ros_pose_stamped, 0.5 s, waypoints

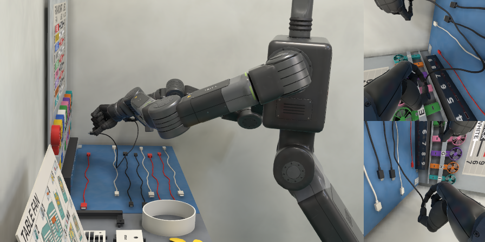R 596 -322 119, 52 -56 -64, 73 68 0, 5, tips 18 33 106, 19 60 108, 6 45 63, -10 43 55, -22 42 51. L 651 -54 124, 70 32 -64, -41 91 0, 2, tips 18 -36 106, 19 -59 108, 6 -46 62, -10 -43 56, -22 -42 51. Base. Camera -12 1591 601, 20 -95 -23, -97 -22 6
right_pose: {position: {x: 0.5957, y: -0.3220, z: 0.1194}, orientation: {x: 0.362, y: 0.830, z: -0.169, w: 0.389}}
right_gripper: {position: 0.0050}
right_thumb: {thumb_x: 0.0179, thumb_y: 0.0329, thumb_z: 0.1064}
right_index: {index_x: 0.0192, index_y: 0.0603, index_z: 0.1084}
right_middle: {middle_x: 0.0065, middle_y: 0.0454, middle_z: 0.0626}
right_ring: {ring_x: -0.0099, ring_y: 0.0435, ring_z: 0.0550}
right_little: {little_x: -0.0223, little_y: 0.0420, little_z: 0.0506}
left_pose: {position: {x: 0.6511, y: -0.0535, z: 0.1237}, orientation: {x: -0.191, y: 0.886, z: 0.092, w: 0.413}}
left_gripper: {position: 0.0015}
left_thumb: {thumb_x: 0.0185, thumb_y: -0.0358, thumb_z: 0.1063}
left_index: {index_x: 0.0185, index_y: -0.0592, index_z: 0.1083}
left_middle: {middle_x: 0.0064, middle_y: -0.0455, middle_z: 0.0621}
left_ring: {ring_x: -0.0101, ring_y: -0.0431, ring_z: 0.0561}
left_little: {little_x: -0.0218, little_y: -0.0424, little_z: 0.0510}
base: {forward: 0.0000, left: 0.0000, turn_left: 0.000}

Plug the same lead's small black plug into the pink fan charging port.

right_pose: {position: {x: 0.5651, y: -0.3343, z: 0.1239}, orientation: {x: 0.343, y: 0.838, z: -0.160, w: 0.392}}
right_gripper: {position: 0.0000}
right_thumb: {thumb_x: 0.0191, thumb_y: 0.0433, thumb_z: 0.1012}
right_index: {index_x: 0.0205, index_y: 0.0494, index_z: 0.1025}
right_ring: {ring_x: -0.0100, ring_y: 0.0443, ring_z: 0.0548}
right_little: {little_x: -0.0213, little_y: 0.0419, little_z: 0.0507}
left_pose: {position: {x: 0.7069, y: -0.0533, z: 0.1035}, orientation: {x: -0.141, y: 0.894, z: 0.067, w: 0.419}}
left_gripper: {position: 0.0007}
left_thumb: {thumb_x: 0.0217, thumb_y: -0.0580, thumb_z: 0.0908}
left_index: {index_x: 0.0228, index_y: -0.0383, index_z: 0.0932}
left_middle: {middle_x: 0.0064, middle_y: -0.0455, middle_z: 0.0622}
left_ring: {ring_x: -0.0102, ring_y: -0.0431, ring_z: 0.0560}
left_little: {little_x: -0.0218, little_y: -0.0419, little_z: 0.0505}
base: {forward: 0.0001, left: -0.0001, turn_left: -0.001}
